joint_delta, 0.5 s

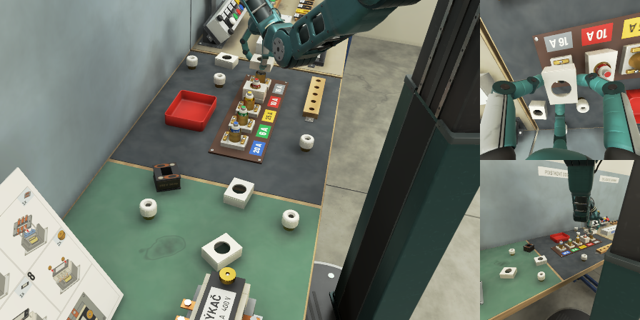R joints 70 39 69 -41 -94 -108, 183 -523 94, -2 -6 -100, 86 51 -5, 53, tips 0 -35 152, 32 18 152, -29 17 151. Torso joints 667. Base. Camera 423 771 749, -12 -77 -62, -99 10 8

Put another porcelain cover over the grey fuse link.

R500482432505577541485t500509497i487488495m507497498
